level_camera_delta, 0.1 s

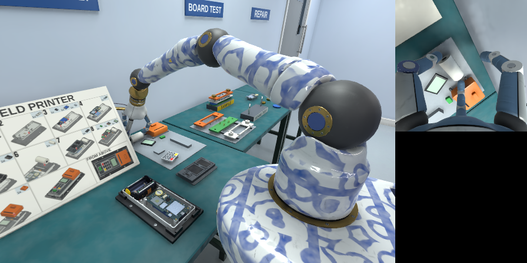R -272 418 824, -28 93 22, 17 -17 97, 81, tips 0 -49 147, 42 24 146, -42 24 147. Base. Camera 469, 1 45 89, 100 -2 0

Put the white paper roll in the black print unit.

R501502501500500499497t500503500i498499500m502499500 B500500500
